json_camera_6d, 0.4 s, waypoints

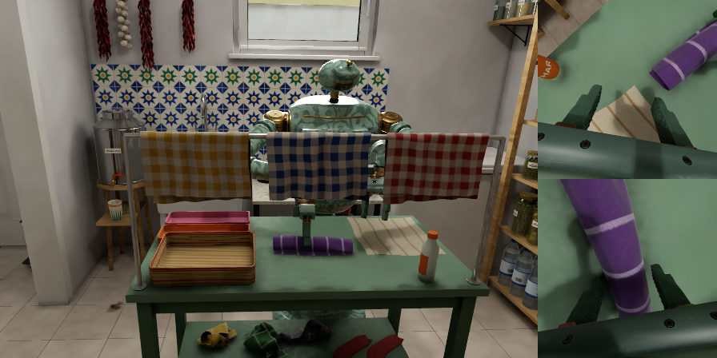R 123 202 1226, -1 100 -3, -4 -3 -100, 61. L 338 118 1199, -18 97 -15, -65 0 76, 66. Base. Camera 596, 2 -95 -30
{"right": {"position": [0.123, 0.202, 1.226], "rotation": [0.999, 0.011, -0.043, -0.043, -0.027, -0.999], "gripper": 0.061}, "left": {"position": [0.338, 0.118, 1.199], "rotation": [-0.736, -0.232, -0.636, -0.653, -0.004, 0.758], "gripper": 0.066}, "base": [0.000, 0.000, 0.000]}

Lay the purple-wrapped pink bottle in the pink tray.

{"right": {"position": [0.123, 0.212, 1.225], "rotation": [0.999, 0.036, -0.035, -0.033, -0.043, -0.999], "gripper": 0.061}, "left": {"position": [0.356, 0.113, 1.202], "rotation": [-0.660, -0.230, -0.715, -0.744, 0.069, 0.665], "gripper": 0.070}, "base": [0.000, 0.000, 0.000]}
